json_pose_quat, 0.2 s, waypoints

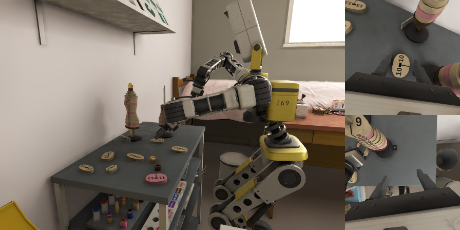R 374 -169 162, 34 6 -94, 17 -98 0, 75. L 497 45 41, 69 15 -71, 21 -98 0, 59. Base. Camera 128 1033 391, 27 -93 -23, -96 -28 0
{"right": {"position": [0.374, -0.169, 0.162], "rotation": [0.014, -0.981, -0.086, -0.174], "gripper": 0.075}, "left": {"position": [0.497, 0.045, 0.041], "rotation": [0.042, -0.919, -0.098, -0.380], "gripper": 0.059}, "base": [0.000, 0.000, 0.000]}

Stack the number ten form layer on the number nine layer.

{"right": {"position": [0.373, -0.169, 0.162], "rotation": [0.014, -0.980, -0.087, -0.177]}, "left": {"position": [0.497, 0.045, 0.017], "rotation": [0.041, -0.919, -0.098, -0.379], "gripper": 0.060}}
